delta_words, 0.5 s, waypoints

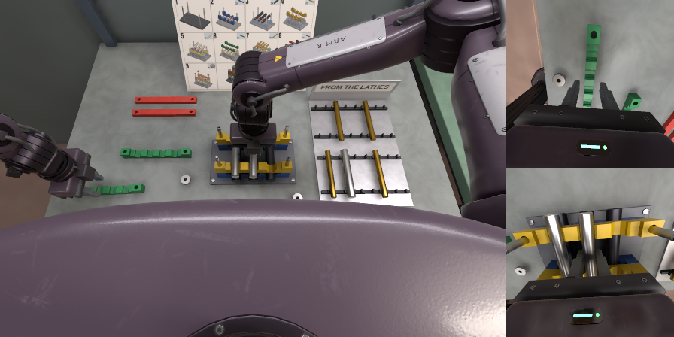R 2 605 294, 0 100 0, 100 0 1, 21. L -432 621 198, 0 100 0, -5 0 100, 38. Base. Head 0 68. Camera 670, 0 93 37, 100 0 0

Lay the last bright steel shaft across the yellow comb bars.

R right 1 up 3 tipaway 0 open 15 L right 0 tipaway 0 B500500500
